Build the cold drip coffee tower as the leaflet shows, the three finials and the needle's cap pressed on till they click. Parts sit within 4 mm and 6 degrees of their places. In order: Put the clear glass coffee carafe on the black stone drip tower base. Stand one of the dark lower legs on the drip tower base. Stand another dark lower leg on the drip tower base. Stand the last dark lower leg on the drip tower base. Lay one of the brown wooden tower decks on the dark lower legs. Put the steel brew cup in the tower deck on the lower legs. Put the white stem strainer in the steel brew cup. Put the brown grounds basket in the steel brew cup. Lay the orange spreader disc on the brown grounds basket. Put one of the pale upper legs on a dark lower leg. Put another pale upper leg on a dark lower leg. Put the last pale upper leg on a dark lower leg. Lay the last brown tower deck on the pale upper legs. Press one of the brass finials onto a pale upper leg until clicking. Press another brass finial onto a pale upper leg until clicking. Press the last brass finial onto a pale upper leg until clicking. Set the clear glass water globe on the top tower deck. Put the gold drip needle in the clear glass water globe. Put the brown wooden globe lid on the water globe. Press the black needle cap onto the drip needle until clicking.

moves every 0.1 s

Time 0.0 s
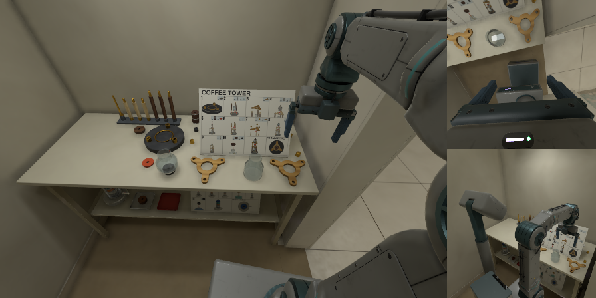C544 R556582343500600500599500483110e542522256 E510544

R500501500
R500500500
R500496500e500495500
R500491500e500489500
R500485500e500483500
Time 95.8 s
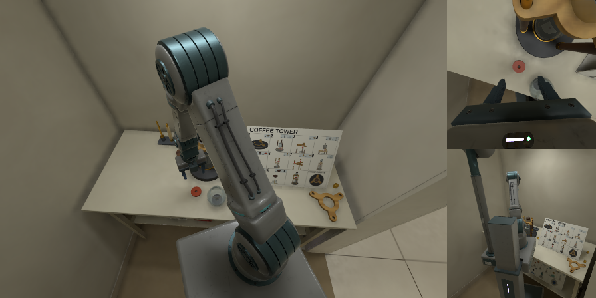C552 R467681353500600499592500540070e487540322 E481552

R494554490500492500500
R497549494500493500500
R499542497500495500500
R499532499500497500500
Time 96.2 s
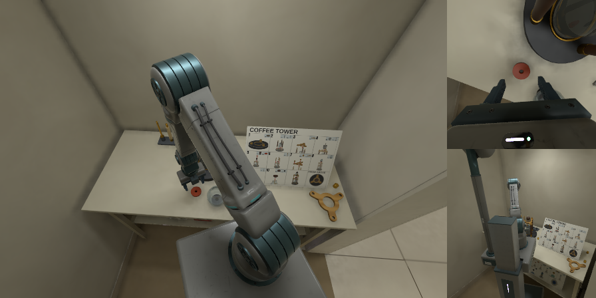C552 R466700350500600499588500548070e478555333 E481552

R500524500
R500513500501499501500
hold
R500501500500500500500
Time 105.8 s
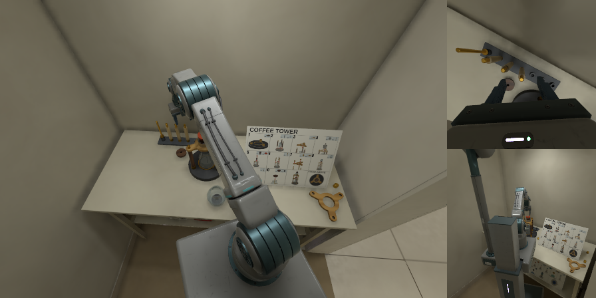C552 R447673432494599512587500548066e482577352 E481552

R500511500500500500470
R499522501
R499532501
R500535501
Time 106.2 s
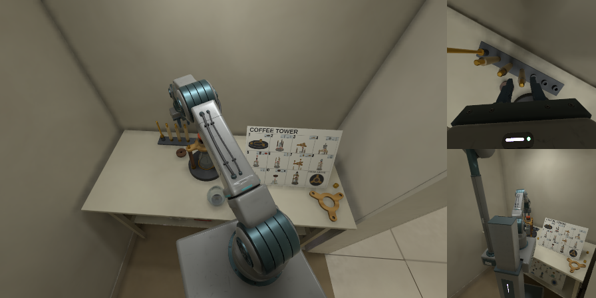C552 R446682432494599512587500548036e482581354 E481552

R501532499
R500526500
R500520500
R500515500
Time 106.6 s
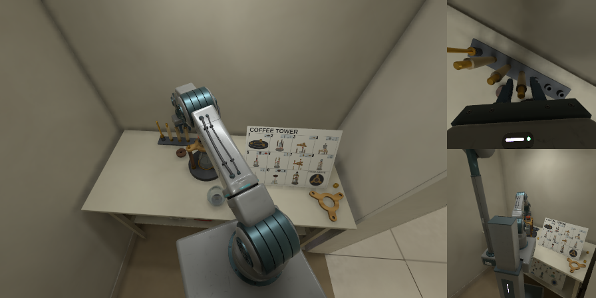C552 R446692432494599512587500548036e481588356 E481552

R500508500
hold
hold
R500501500500500500464
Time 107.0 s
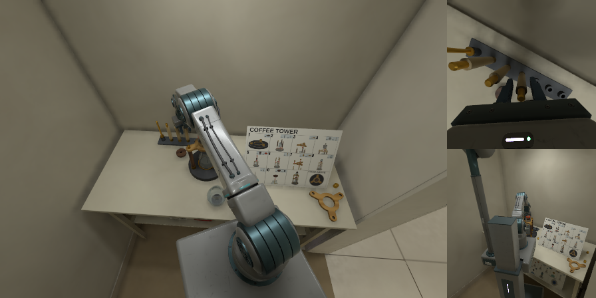C552 R446693432493599512587500548036e481589356 E481552

hold
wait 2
R500499500
R500490500
R500477500
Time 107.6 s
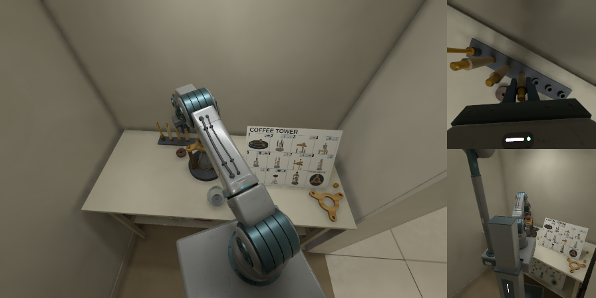C552 R446693432494599512587500548019e481588356 E481552

R500463500
R501455499500501500500
R502449498
R502447498500501500500
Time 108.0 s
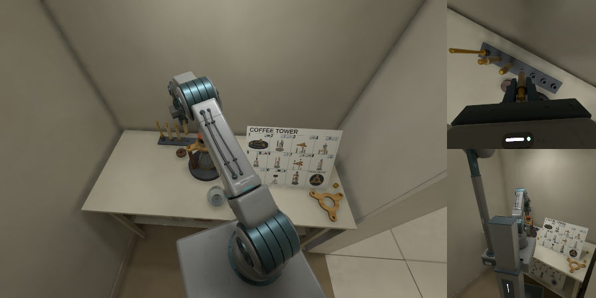C552 R446677432493599512588500548019e483577352 E481552

R504447496500501499500
R506448494500501499500
R510449490500502500500
R515452486
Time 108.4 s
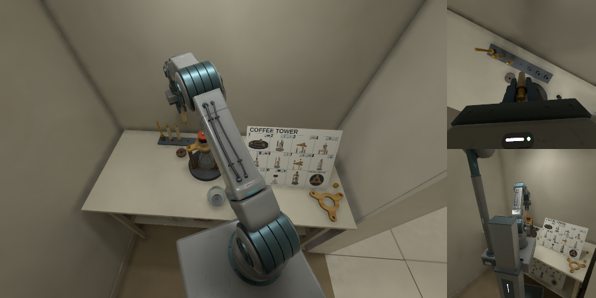C552 R449651429494599513589499546019e486563346 E481552

R522457482500502500500
R528462479
R535471477
R540480476499501500500
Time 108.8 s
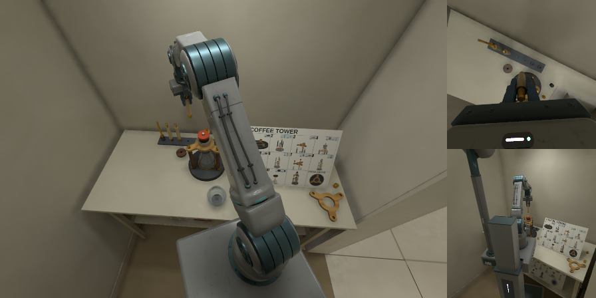C552 R460635421494599514590499545019e493547336 E481552

R541493477
R536503479500501500500
R528512482
R520516486
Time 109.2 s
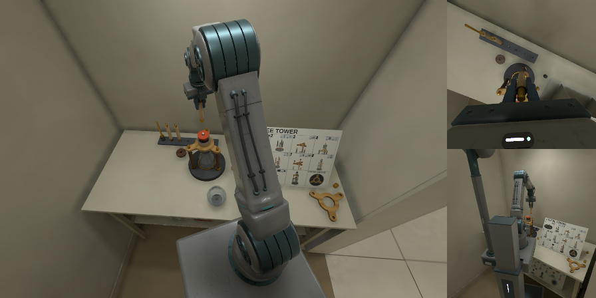C552 R475635412494599514590499543019e501539328 E481552

R512517492
R506516496
R502510499
hold
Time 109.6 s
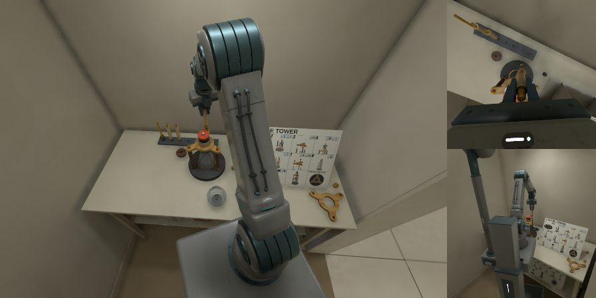C552 R478640409494599513590499543019e502539329 E481552

hold
hold
R500501500
R500503500
R500505500499500499500
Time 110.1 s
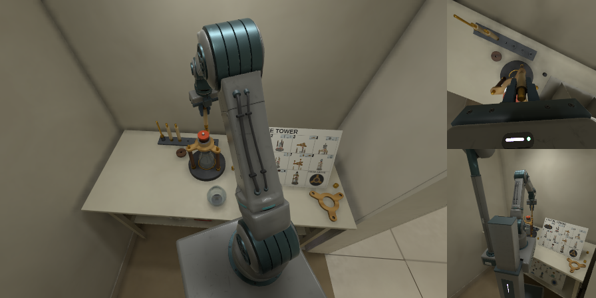C552 R478641410494599513590499543019e502539329 E481552

R500507500
R499507500
R500506499
R500505499
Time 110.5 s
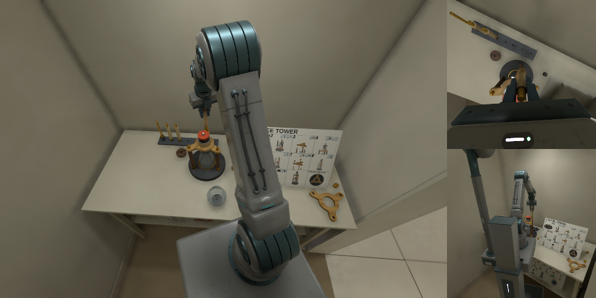C552 R478643410495599512590499543019e501540330 E481552

R500506500
R500507500
R500507500
R500506500
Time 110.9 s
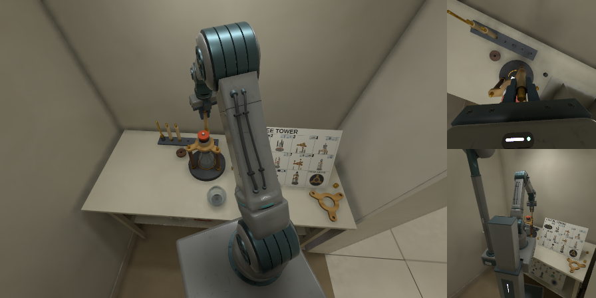C552 R478646410495599512590499543019e501541331 E481552

R500506500
R500506500e497501500
R501506500e497501500
R500506499e498500500
